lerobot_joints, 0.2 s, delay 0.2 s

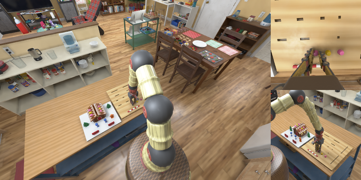R joints 20 32 30 96 1 21 -17, 526 -180 901, -1 1 -100, -7 -100 0, 19. Torso joints 364. Base. Camera 41 145 1850, 50 -36 -78, -58 -81 0
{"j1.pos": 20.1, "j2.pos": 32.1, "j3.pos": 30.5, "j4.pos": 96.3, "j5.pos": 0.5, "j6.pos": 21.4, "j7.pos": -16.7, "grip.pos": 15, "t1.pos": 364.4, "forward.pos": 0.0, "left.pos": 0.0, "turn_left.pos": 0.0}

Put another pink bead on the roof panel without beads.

{"j1.pos": 18.9, "j2.pos": 29.0, "j3.pos": 29.1, "j4.pos": 97.5, "j5.pos": 6.5, "j6.pos": 25.5, "j7.pos": -21.0, "grip.pos": 0, "t1.pos": 364.5, "forward.pos": -0.1, "left.pos": -0.2, "turn_left.pos": 0.0}
